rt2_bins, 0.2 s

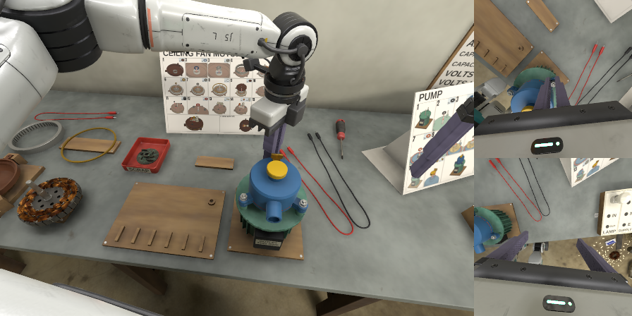R 441 -287 278, 0 0 -100, -11 -99 0, 128. L 503 32 183, 0 0 -100, 90 -44 0, 12. Base. Head 15 48. Camera 146 21 560, 65 17 -74, 26 -97 0

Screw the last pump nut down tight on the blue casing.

0 128 128 128 128 128 128 0 130 126 128 128 128 48 255 128 128 128 128 128
